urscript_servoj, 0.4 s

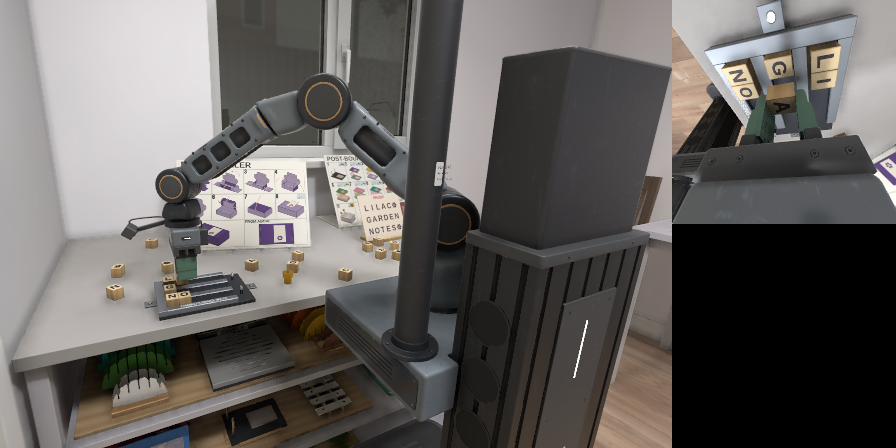R joints -57 42 83 0 55 -34, 351 446 806, 0 0 -100, 100 0 0, 28. Torso joints 388. Base. Camera -454 525 1119, 85 -47 -26, -48 -88 3
servoj([-0.9904, 0.7381, 1.4500, 0.0085, 0.9519, -0.5858])
rq_move(178)
set_torso([0.388])
set_base([0.000, 0.000, 0.0000])

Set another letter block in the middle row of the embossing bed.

servoj([-0.9889, 0.7574, 1.4518, 0.0005, 0.9398, -0.5873])
rq_move(192)
set_base([0.000, 0.000, -0.0003])
